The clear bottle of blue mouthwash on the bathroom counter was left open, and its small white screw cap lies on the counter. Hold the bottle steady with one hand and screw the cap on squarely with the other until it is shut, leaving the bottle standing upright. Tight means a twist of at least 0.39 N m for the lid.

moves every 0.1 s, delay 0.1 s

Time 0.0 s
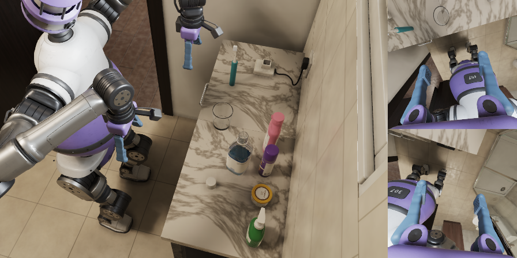C556 R456696372500600500474500403100e393655324 L499691448500600500474500403100e482649526

hold
Le497497500
Le493491500
Le490488499
R502503500500500500464 L500502499499501499500e492490500
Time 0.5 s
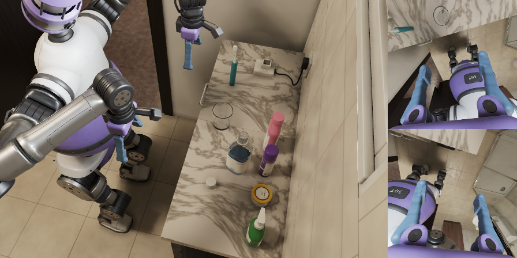C556 R456696372500600500474500403100e393655324 L499691448500600500474500403100e479646526

R508511501 L503509496497501496500e497496503
R516520503 L506518492495502493500e501502505
R523528504 L508526488493504490500e503505507
R527534504 L510532486492505487500
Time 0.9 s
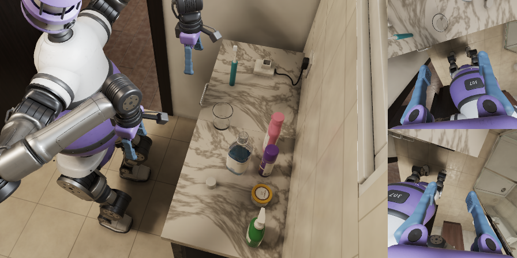C556 R461703372500600500474500403064e396655325 L500697446508600494471497404100e479646527

R530538504 L511534485491505485500
R532540505e530505507 L511535484491506485500
R532541505e530505509 L511535484491506485500
R532541505e531508509 L511535484491505484500
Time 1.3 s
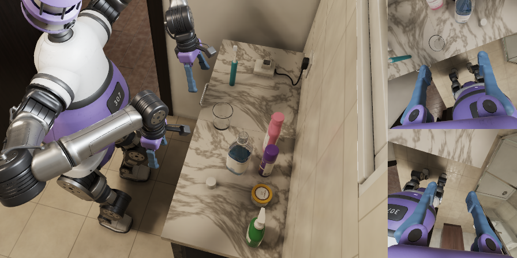C556 R475720374499600500474500403064e409657327 L505712439528594480462492408100e481649529

R532540505e532511510 L510535484491505483500
R532540505e532513511 L510535483492505484500
R532541505e532515512 L511534484492505484500
R532541505500499499500e532517513 L512533485493504483500
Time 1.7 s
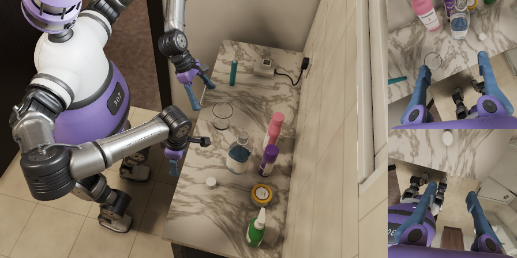C556 R490740377499600500474500403064e427663333 L510730431550579464452491413100e485653523

R532540505e531520514 L511533486493504483500
R532540504e530522516 L511532485493504483500
R531539505 L513530486493504483500
R529536505 L513526488493503484500
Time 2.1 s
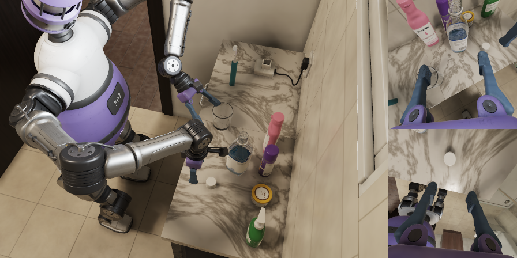C556 R504758379499600500475500403064e441673340 L515744424565560453444495417100e492666515

R525531504 L511521490494502486500e512531486
R520525502 L504518489495502489500e499505469
R514517501 L498514489497503492500e475467438
R508510501 L505505497499501494500e457451428
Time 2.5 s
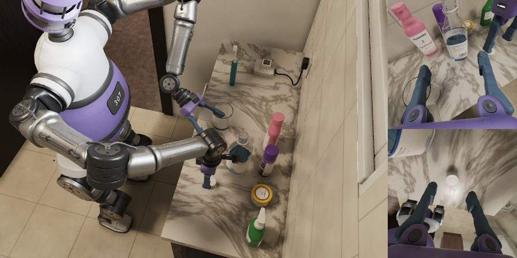C556 R513770380499600500475500403064e449681346 L517753419571545446440499420100e490667499

R504504501 L509498503e467469456
L505498504500498499500
hold
hold
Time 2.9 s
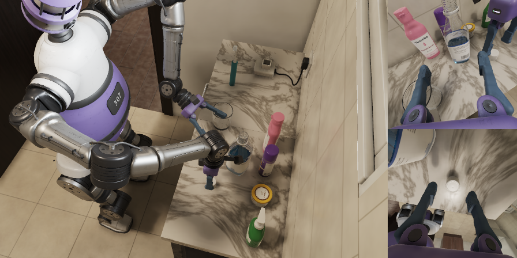C556 R514771381500600500475500403064e449682347 L520753421574542447442501419100e481659488

hold
R499509499
R499518499
R499523499e502519497
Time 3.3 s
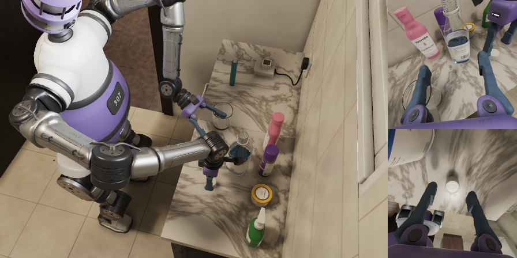C556 R514775380500600500475500403064e450685347 L519753420574542447442501419100e481659488

R499522499e502520497
R499518500
R501512500 L500500500
R500507500
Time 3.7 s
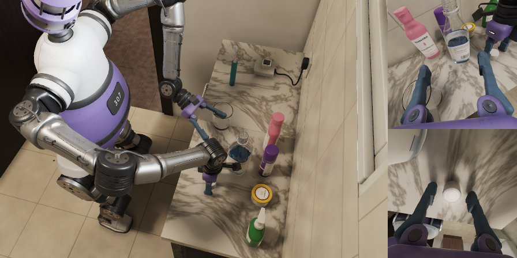C556 R514782380500600500475500403064e451691346 L519753420574542447442501419100e482659488

hold
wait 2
R500500500500500500460
R500500500500500500460
R500500500500500500460
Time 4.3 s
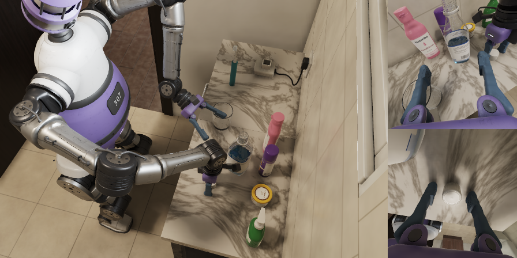C556 R514783380500600500475500403064e451691346 L519753420574542447442501419100e482659488

hold
R500500500500500500460
R500500500500500500490
R500494500500500500490
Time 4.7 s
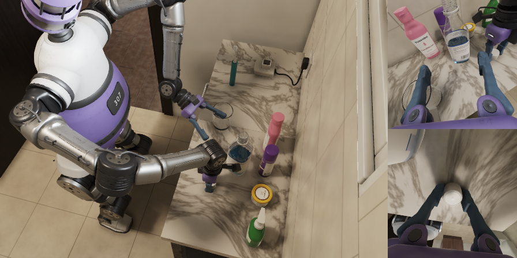C556 R514783380500600500475500403035e451691346 L519753420574542447442501419100e482659488

R501484500500500500490
R502473501
R503463502500500499500
R505455503500501499500
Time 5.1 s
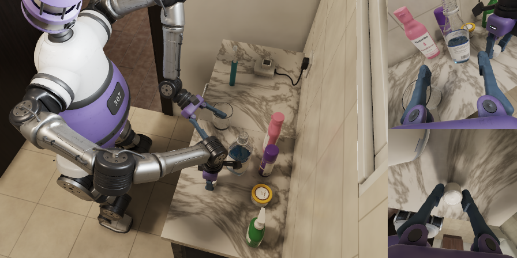C556 R514777380500600500475500403035e450688346 L519753420574542447442501419100e482659488

R506451505500502500500
R508450505499502499500e498475507 L502502496
R508450505499502499500e497474508 L506505488499501500500e509513503
R508450506500502499500e498478509 L512509478e517526507
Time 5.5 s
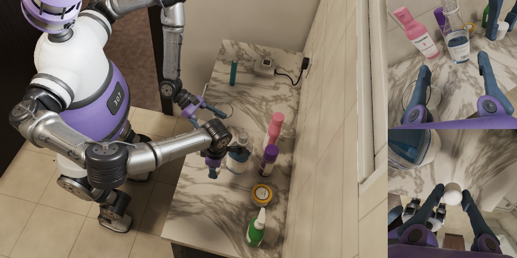C556 R517752382502600499473500404035e447675347 L520753419574542447441501419100e483661488

R510451507500502499500e499481511 L520513472e521536507
R514453508499502499500e504483517 L526514470e520541507
R520456513499502499500e509487524 L530513471e518544507
R526463517499503499500e515493533 L531512475e514543507
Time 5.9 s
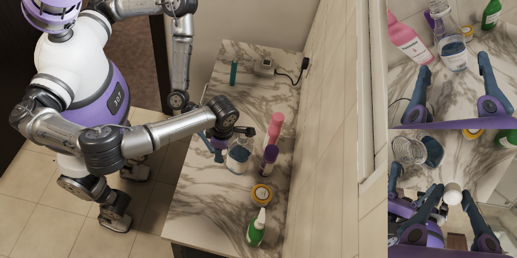C556 R523731385504600499470500405035e449668355 L529759406573542447441500419100e491679490

R532472521500503498500e520500541 L528510480e509536504
R534482522500502498500 L522508486e503523498
R531490520499502498500 L515505490e500512496
R525496515 L508502493
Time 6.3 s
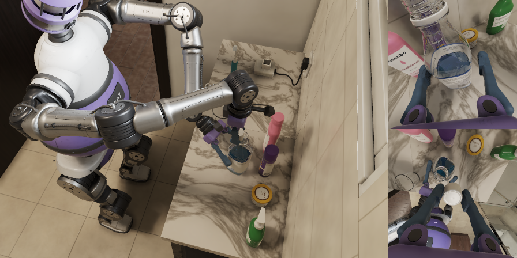C556 R535720393505600498466500406035e456669369 L540763399573542447441500419100e494689490

R518499510
R511500506500501499500
hold
R501500500
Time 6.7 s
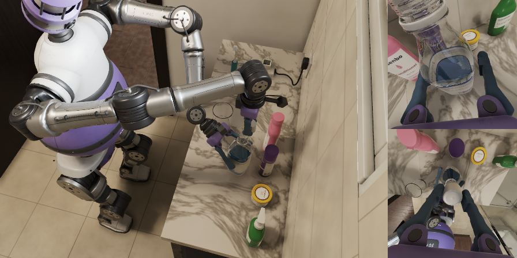C556 R543719399506600498465500407035e462675385 L542763397573542446441500419100e493691489

hold
L501500500
L501500500500500500473
L501500500
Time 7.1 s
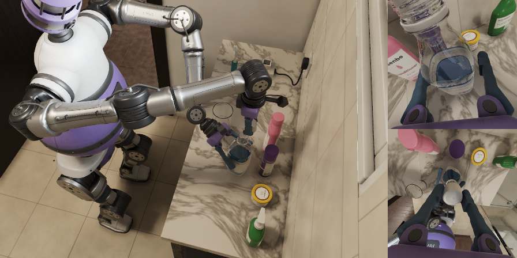C556 R543719399507600497464500407035e462675385 L542763397573542446441500419100e493691489

L501500500
hold
hold
hold
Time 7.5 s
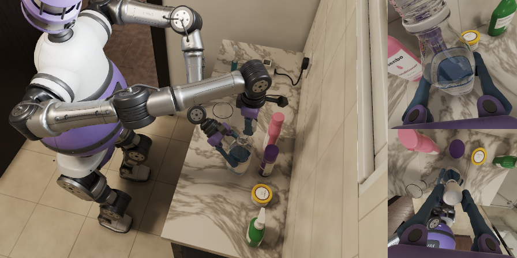C556 R543719399507600497464500407035e462675385 L542763397573542446441500419078e493691489

R498504500500500499500
R494508501499500498500
R491512501499500497500
R491514502
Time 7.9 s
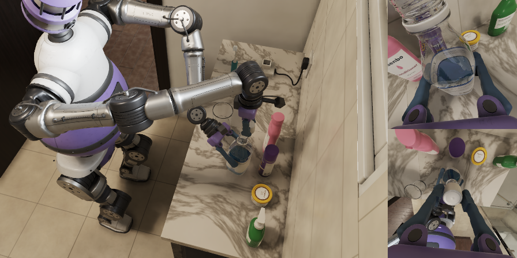C556 R541723399510599496464500407035e459672377 L542763397573542446441500419078e493691489

R493514501500500498500
R496513501
R498510500
R499508500
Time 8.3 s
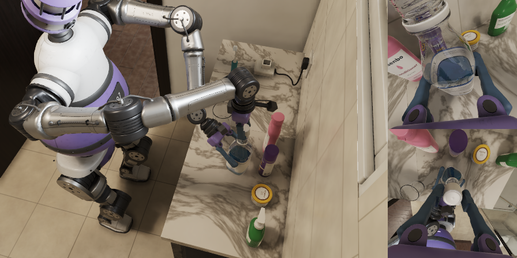C556 R539728400511599496464501407035e458672372 L542763397573542446441500419078e493691489

hold
hold
hold
R500500500
R500502500
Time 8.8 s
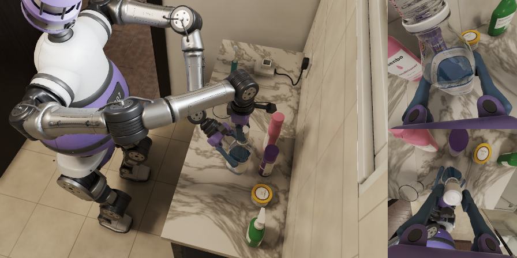C556 R539729400511599496464500407035e458672372 L542763397573542446441500419078e493691489

R501503499
R502504499499500500500
R502505499500500501500
R501506500501500504500
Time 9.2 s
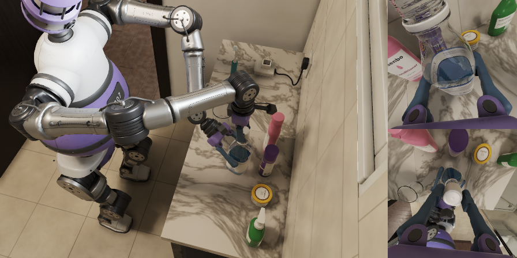C556 R539730399511599496464500407035e458673372 L542763397573542446441500419078e493691489

R500506500502500505500
R500506501502500505500
R500505500502500504500
R500505500501500504500
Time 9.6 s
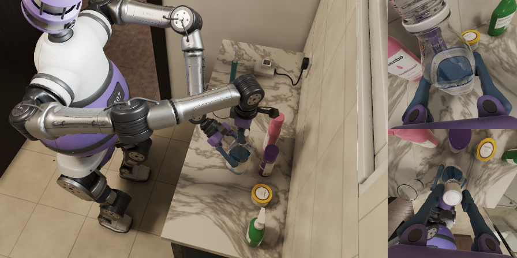C556 R539733400503600499464500407035e461677376 L542763397573542446441500419078e493691489

R500505500501500503500
R500506501
R500506500
R501505499
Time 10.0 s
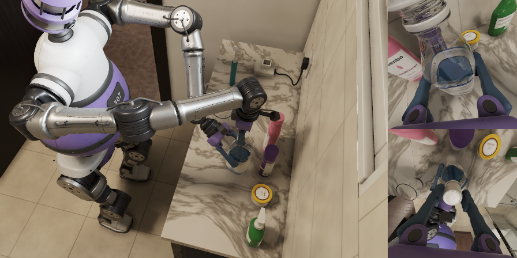C556 R539735400500600500464500407035e462679378 L542763397573542446441500419078e493691489

R501505500
R501506500
R501500500500500500500
hold
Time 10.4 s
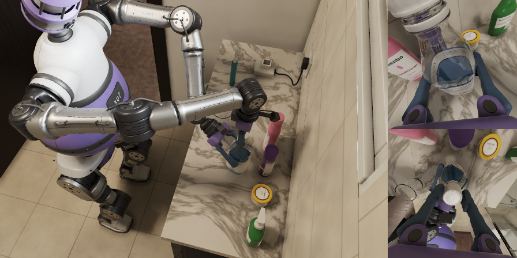C556 R539736399500600500464500407035e462680378 L542763397573542446441500419078e493691489

hold
hold
hold
hold
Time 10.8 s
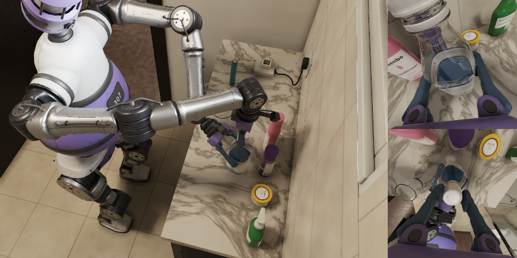C556 R539736399500600500464500407035e462680378 L542763397573542446441500419078e493691489

R500501500500506500500
R500501500500522500500
R500501500501537500500
R501501500501543500500
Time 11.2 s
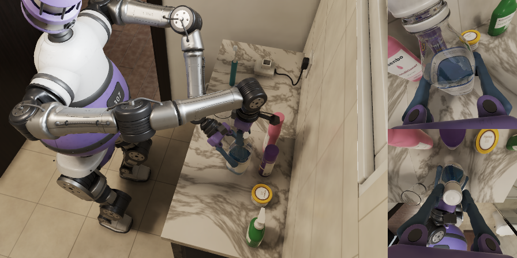C556 R539736399500600500437500422035e462680378 L542763397573542446441500419078e493691489

R500501500500545500500
R500502500500545500500
R500502499501545499500
R500501499500546499500
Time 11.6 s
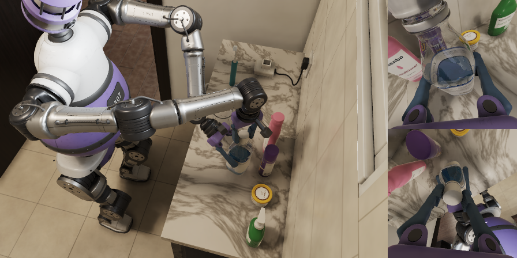C556 R539736400500600500402500479035e462679378 L542763397573542446441500419078e493691489

R500502499500546500500
R501502500500545500500
R500502500500545500500
R500501500500546500500
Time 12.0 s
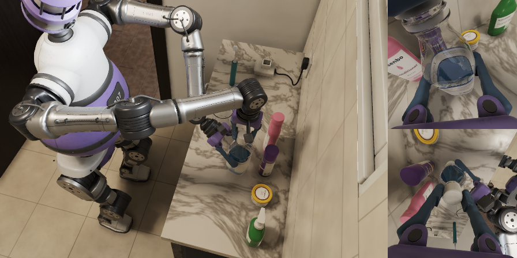C556 R539736400500600500408500539035e462679379 L542763397573542446441500419078e493691489

R500502499500546500500
R500502500500545500500
R499502500500545500500
R499502500500545500500
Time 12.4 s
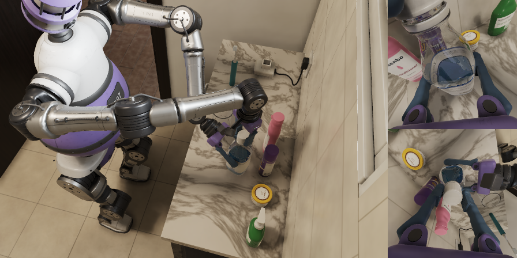C556 R539736399500600500455500589035e462678379 L542763397573542446441500419078e493691489

R500502500500545500500
R500502500500546500500
R500502500500546500500
R499502500500545500500
